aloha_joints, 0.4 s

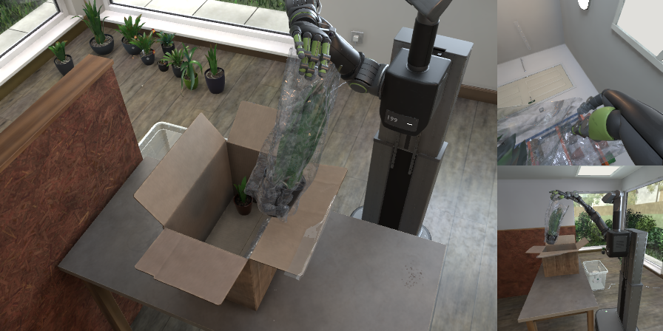R joints 153 38 67 58 137 46 148, 562 -109 791, 76 21 -62, 40 61 69, 8, tips 18 48 112, 25 86 113, 5 59 117, -11 64 112, -30 98 91. Torso joints 836. Camera 1331 259 1416, -56 -40 -73, -52 85 -7
[2.673, 0.658, 1.169, 1.016, 2.398, 0.800, 2.578, 0.10, 0.018, 0.048, 0.112, 0.025, 0.086, 0.113, 0.005, 0.059, 0.117, -0.011, 0.064, 0.112, -0.030, 0.098, 0.091, 0.836]

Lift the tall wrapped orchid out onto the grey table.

[2.603, 0.516, 1.250, 0.953, 2.503, 0.795, 2.655, 0.00, 0.019, 0.064, 0.105, 0.025, 0.087, 0.113, 0.006, 0.046, 0.112, -0.011, 0.064, 0.112, -0.030, 0.098, 0.091, 0.836]
